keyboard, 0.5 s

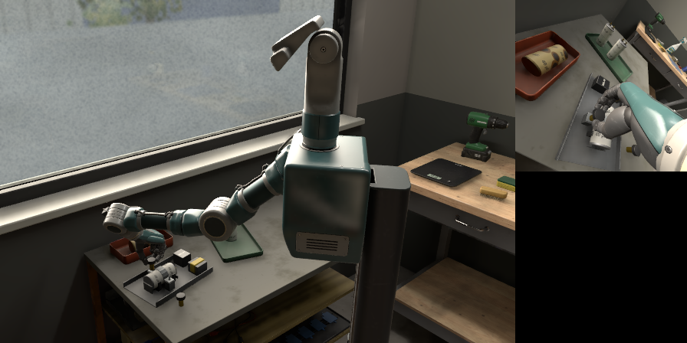R -332 901 1375, 0 100 1, 71 -1 70, 19, tips 15 29 124, 24 63 125, 6 65 125, -10 43 56, -22 42 51. Base. Camera 1800, 0 39 92, 100 -1 0

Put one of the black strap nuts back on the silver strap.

> e1 x14
